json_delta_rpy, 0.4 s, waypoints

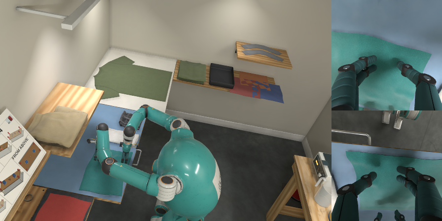R 390 -96 854, 7 9 -99, -20 98 7, 44, tips 0 -31 145, 12 30 147, -12 30 146. L 562 -63 853, 10 11 -99, 20 -98 -9, 43, tips 0 31 146, 12 -30 147, -12 -30 147. Base. Camera 72 1110 2351, 6 -76 -64, -97 -19 13

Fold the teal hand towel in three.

{"right": {"position": {"x": 1.2, "y": -0.9, "z": -0.8}, "rotation": {"roll": 0.1, "pitch": 0.1, "yaw": 0.0}, "thumb": {"thumb_x": 0.0, "thumb_y": -0.1, "thumb_z": 0.0}, "index": {"index_x": 0.0, "index_y": 0.6, "index_z": -0.4}, "middle": {"middle_x": 0.0, "middle_y": 0.1, "middle_z": -0.1}}, "left": {"position": {"x": 1.0, "y": -1.0, "z": -0.9}, "rotation": {"roll": 0.1, "pitch": 0.1, "yaw": 0.0}, "thumb": {"thumb_x": 0.0, "thumb_y": -0.2, "thumb_z": 0.0}, "index": {"index_x": 0.0, "index_y": -0.7, "index_z": 0.1}, "middle": {"middle_x": 0.0, "middle_y": -0.8, "middle_z": -0.3}}, "base": {"forward": 21.8, "left": -14.5, "turn_left": -8.1}}
